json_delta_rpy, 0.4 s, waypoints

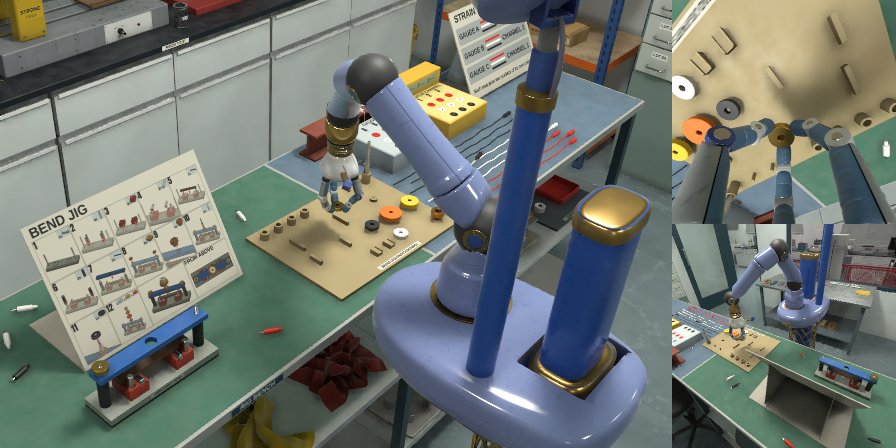R 513 -124 86, 1 -2 -100, 93 38 1, 23, tips 0 -21 146, 14 8 147, -19 11 146. Base. Camera -542 1180 1218, 51 -63 -58, -75 -66 5

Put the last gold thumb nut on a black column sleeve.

{"arm": {"position": {"x": -16.7, "y": 112.3, "z": 17.0}, "rotation": {"roll": 0.5, "pitch": 0.8, "yaw": 40.8}, "grip": 0.06, "thumb": {"thumb_x": 0.0, "thumb_y": 13.9, "thumb_z": -6.0}, "index": {"index_x": -18.0, "index_y": -10.7, "index_z": -11.0}, "middle": {"middle_x": 16.9, "middle_y": -9.8, "middle_z": -8.9}}}
